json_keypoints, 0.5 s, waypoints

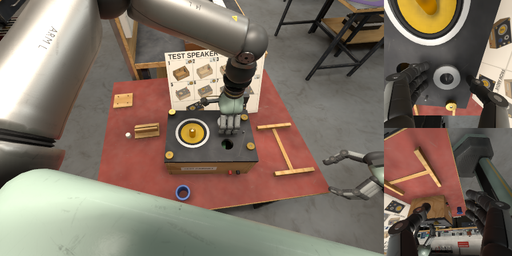R 363 -371 963, -6 57 -82, -99 -11 0, 70, tips 0 -45 145, 23 44 147, 0 43 147, -23 43 147. L 492 -22 962, 0 1 -100, 96 28 0, 78, tips 0 46 145, 23 -44 147, 0 -50 146, -23 -48 146. Base. Camera 122 13 1472, 52 12 -85, 23 -97 0
{"right": {"points": [370.1, -439.1, 1061.7, 407.6, -365.7, 963.5, 318.0, -376.0, 963.0], "thumb": [0.0, -44.7, 144.9], "index": [23.0, 43.6, 146.5], "middle": [0.0, 43.2, 146.8], "ring": [-23.0, 43.2, 146.6]}, "left": {"points": [492.7, -23.3, 1081.6, 539.0, -8.7, 961.5, 445.3, -35.9, 961.7], "thumb": [0.0, 45.7, 144.7], "index": [23.0, -43.9, 146.5], "middle": [0.0, -49.6, 146.4], "ring": [-23.0, -48.5, 146.5]}, "base": [0.0, 0.0, 0.000]}

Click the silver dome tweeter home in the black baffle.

{"right": {"points": [370.0, -439.1, 1061.8, 407.8, -365.7, 963.6, 317.5, -376.0, 963.1], "thumb": [0.0, -44.6, 145.4], "index": [23.0, 43.2, 146.5], "middle": [0.0, 43.3, 146.8], "ring": [-23.0, 43.7, 146.6]}, "left": {"points": [496.9, -22.1, 1096.0, 541.1, -8.3, 975.9, 451.9, -34.2, 976.0], "thumb": [0.0, 46.7, 144.9], "index": [23.0, -44.1, 146.5], "middle": [0.0, -44.4, 146.4], "ring": [-23.0, -45.0, 146.9]}, "base": [0.0, -0.1, 0.000]}
